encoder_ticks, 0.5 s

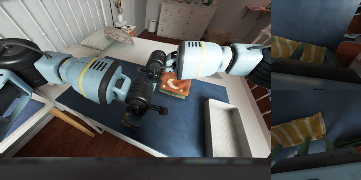R joints 129 23 -108 96 -84 74 6, 517 -82 815, 0 0 -100, 91 -42 0, 44. L joints 127 11 -102 116 -91 78 -10, 363 -12 818, 1 1 -100, -91 41 -1, 70. Torso joints 337. Base. Head 0 52. Camera 212 0 1231, 62 0 -78, 0 -100 0
3521,2306,820,3136,1090,2892,2117,44,3489,2170,886,3365,1013,2939,1938,70,337,0,0,2048,2048,2634

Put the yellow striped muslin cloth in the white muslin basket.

3541,2313,836,3141,1110,2916,2112,45,3509,2178,913,3372,1048,2958,1937,70,337,0,0,2048,2048,2634
